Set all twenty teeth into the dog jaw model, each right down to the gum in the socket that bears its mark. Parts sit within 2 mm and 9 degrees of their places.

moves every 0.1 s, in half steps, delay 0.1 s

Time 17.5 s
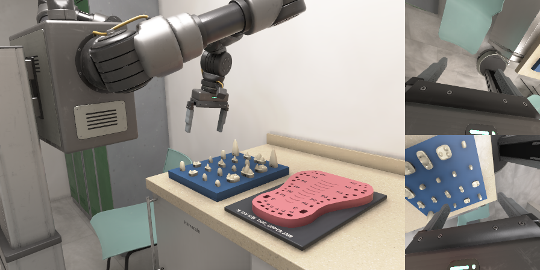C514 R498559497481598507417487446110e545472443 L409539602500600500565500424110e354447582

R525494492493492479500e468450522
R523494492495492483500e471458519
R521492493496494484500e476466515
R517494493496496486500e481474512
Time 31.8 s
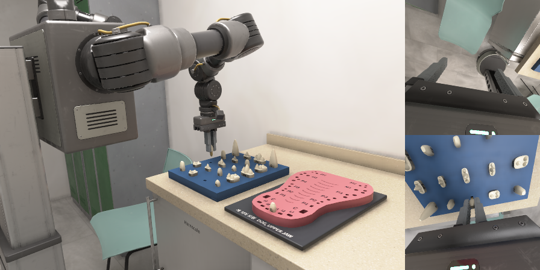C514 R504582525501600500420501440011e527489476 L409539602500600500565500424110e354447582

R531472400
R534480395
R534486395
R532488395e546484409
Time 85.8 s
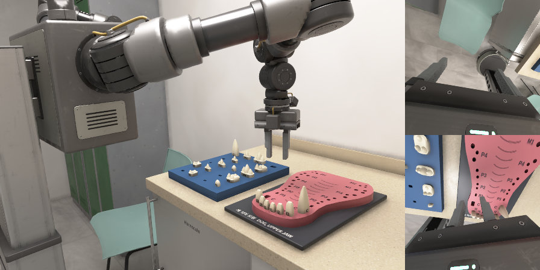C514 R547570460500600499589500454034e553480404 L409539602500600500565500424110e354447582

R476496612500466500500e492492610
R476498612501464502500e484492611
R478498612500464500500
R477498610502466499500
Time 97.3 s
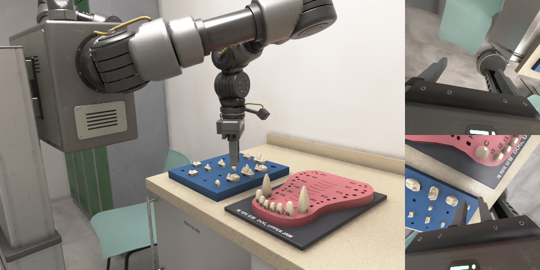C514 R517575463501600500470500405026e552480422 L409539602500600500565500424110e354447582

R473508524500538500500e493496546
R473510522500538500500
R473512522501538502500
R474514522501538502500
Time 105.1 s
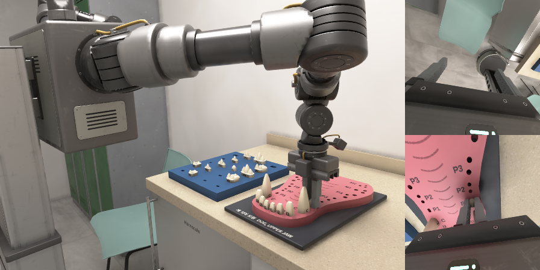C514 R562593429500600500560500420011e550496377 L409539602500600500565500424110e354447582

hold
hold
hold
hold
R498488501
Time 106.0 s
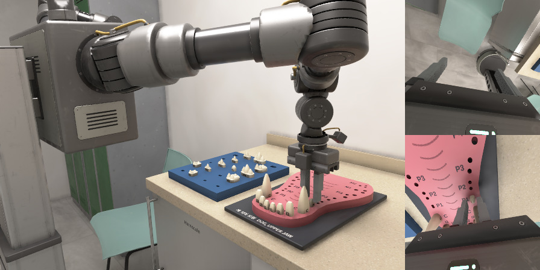C514 R562586429501600500560500420021e549493375 L409539602500600500565500424110e354447582

R475468548500476500500
R468480563500468500500
R466486569500464500500e517480560
R464488569500462500500e515478567
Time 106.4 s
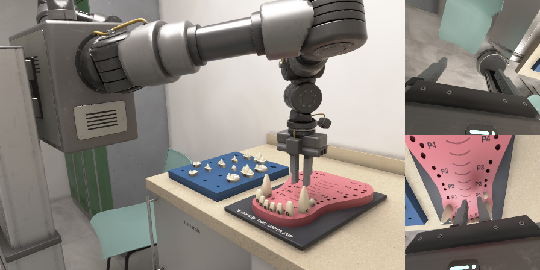C514 R557582439501600500573500431021e550490381 L409539602500600500565500424110e354447582

R463490566500462500505e514480568
R463490566501462502500
R463492568501462502500
R465494567500462500500
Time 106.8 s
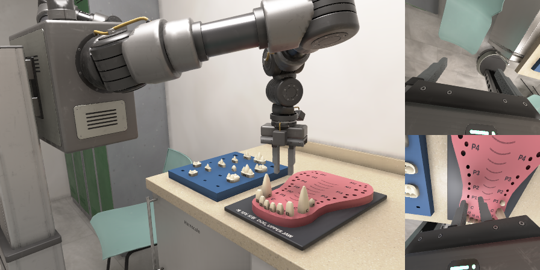C514 R549580452500600500588500453026e553486395 L409539602500600500565500424110e354446582

R466494569500460500500
R465494567500460500500
R463494568500462500500
R463496568500462500500e494490578
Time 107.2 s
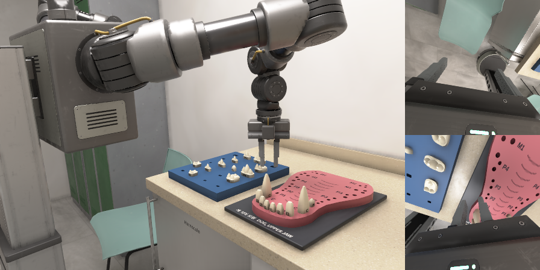C514 R542578466500600500598500479026e554485410 L409539602500600500565500424110e354446583

R464496569500462500500e491488577
R463498568500462500500e488488575
R463500568501462502500
R463502568500460500500
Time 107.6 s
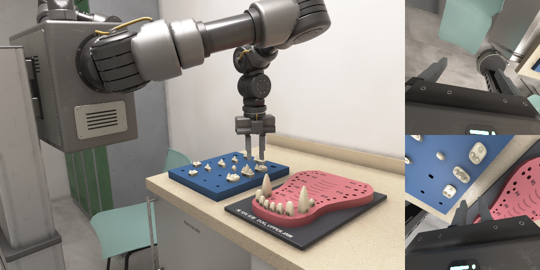C514 R535578479500600500600500505026e552482426 L409539602500600500565500424110e354447582

R465502567500462500500
R465504567500462500500
R465508567502462499500
R466514564502462499500
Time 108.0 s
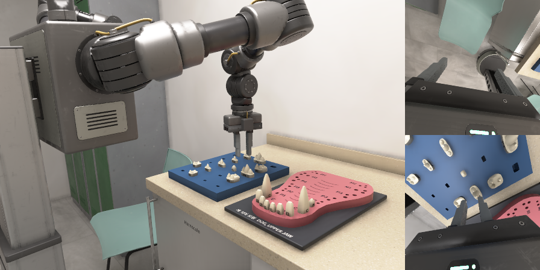C514 R527579493500600500595500532026e548482441 L409539602500600500565500424110e354447582

R470520556500462500500
R479522542500464500500
R489524524500470500500
R496516510501482502500
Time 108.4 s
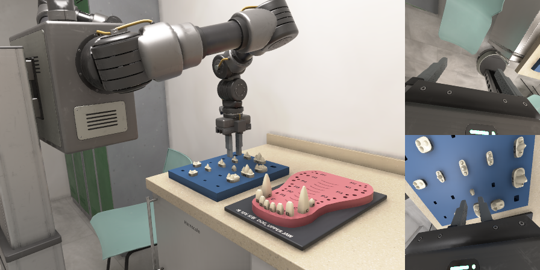C514 R522583503501600500583500555026e543485453 L409539602500600500565500424110e354447582

hold
R500500500502498499500
hold
hold
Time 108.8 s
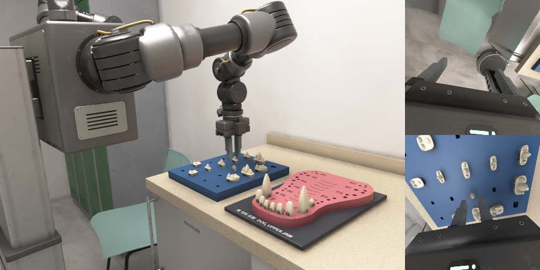C514 R521584504500600500580500560026e543486454 L410539602500600500565500424110e354447582

hold
R501520497
R501540497
R501552497e501532508
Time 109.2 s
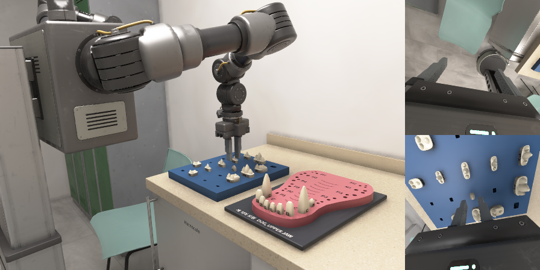C514 R521587504500600500580499560026e543487455 L409539602500600500565500424110e354447582

R499548498e499526509
R500534500
R500520500
R500506500
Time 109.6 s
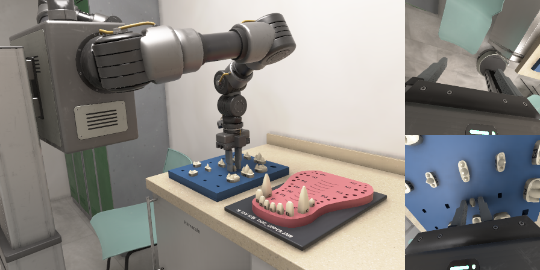C514 R522595504500600500580500560026e543493456 L409539602500600500565500424110e354447582

hold
hold
R500500500500500500474
hold
hold
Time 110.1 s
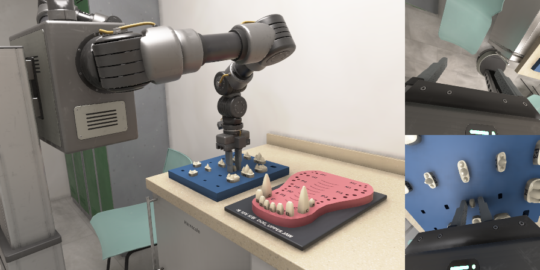C514 R522595504500600500580499560026e543493457 L409539602500600500565500424110e354447582

hold
hold
hold
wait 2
R500490500
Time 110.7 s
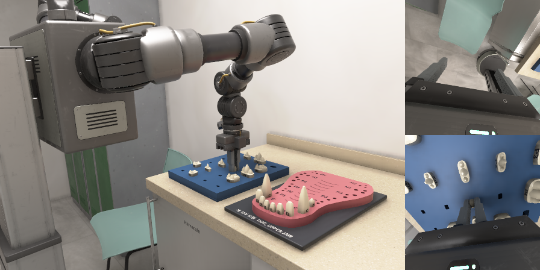C514 R521596504500600500580499560011e543493457 L409539602500600500565500424110e354447582

R499478498
R499464498
R501454497500502500500
R502446495500512500500
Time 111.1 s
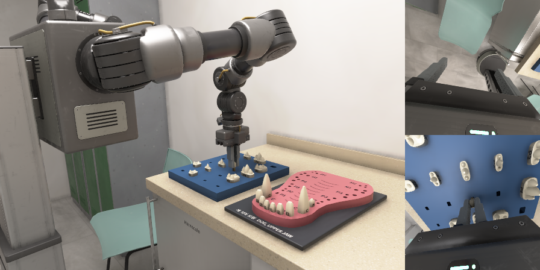C514 R521589504501600501580499560011e543489455 L409539602500600500565500424110e354447582

R504446490500524500500
R509450481498534501500
R512454473498536501500
R517462463500538500500
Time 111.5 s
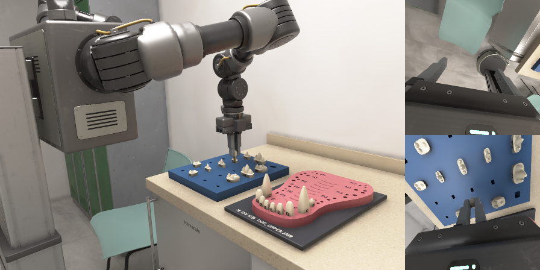C514 R523579500500600500591500542011e544483450 L409539602500600500565500424110e354447582

R518470455500538500500
R521478452500538500500
R523482451500538500500
R522488449500538500500
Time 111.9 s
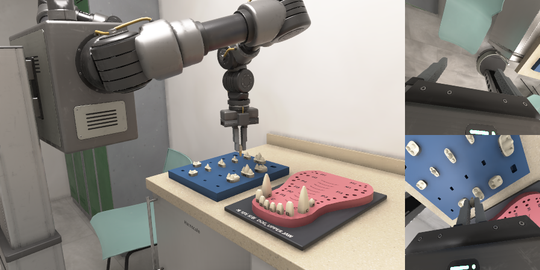C514 R527574493501600500598499520011e547480442 L409539602500600500565500424110e354447582

R521494448500538500500
R523498447500540500500
R523500447498540501500e513500444
R524502449498538501500e511500448
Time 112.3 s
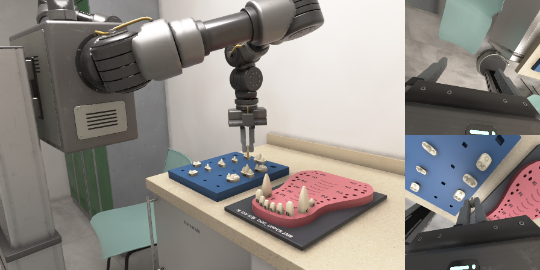C514 R531573482501600501600499493011e551480431 L409539602500600500565500424110e354447582

R524504449500538500500e509500444
R522506449500538500500
R522508449500538500500
R522512449500538500500
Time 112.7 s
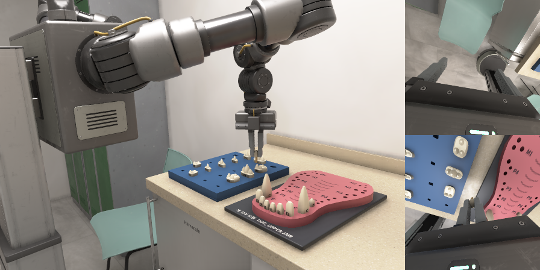C514 R536574472500600500594500466011e553481420 L409539602500600500565500424110e354447582

R524514449500538500500
R522516449500538500500
R522518449500538500500
R521522452500538500500
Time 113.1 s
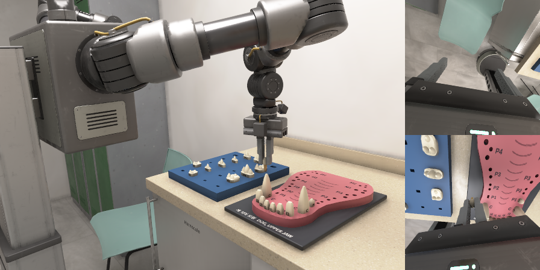C514 R541577462500600500582500442011e554484408 L409539602500600500565500424110e354447582

R522526454500538500500
R519534457500536500500
R516536465500530500500
R510532478500520500500
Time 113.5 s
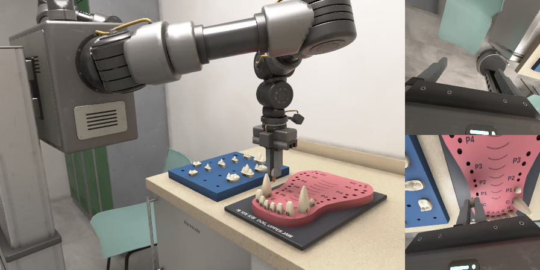C514 R545584452500600500563500422011e554490397 L409539602500600500565500424110e354447582

R504522490
R501510497
hold
hold
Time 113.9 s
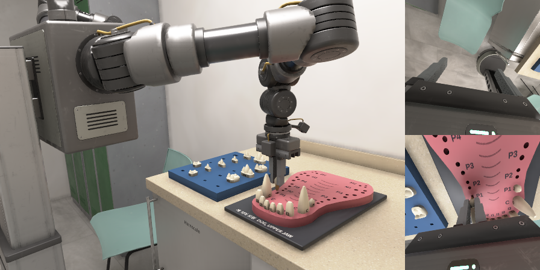C514 R546587451500600500560500420011e554492396 L409539602500600500565500424110e354447582

R500500500
hold
R500502500
R498504501
R498508501
R500514500
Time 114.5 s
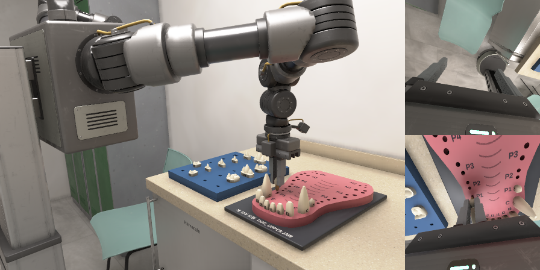C514 R546587451500600501560500420011e554492396 L409539602500600500565500424110e354447582

R501520497e500506506
R499524498
R500522500
R500520500
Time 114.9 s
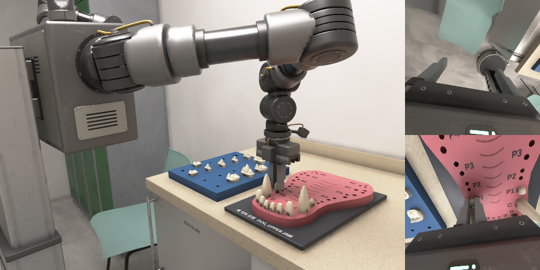C514 R546591451500600500560500420011e554494397 L409539602500600500565500424110e354447582

R500514500
hold
hold
R500502500500500500510
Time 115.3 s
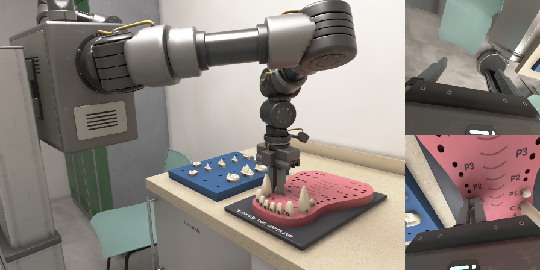C514 R546594451500600500560500420011e555496398 L409539602500600500565500424110e354447582

hold
hold
hold
hold
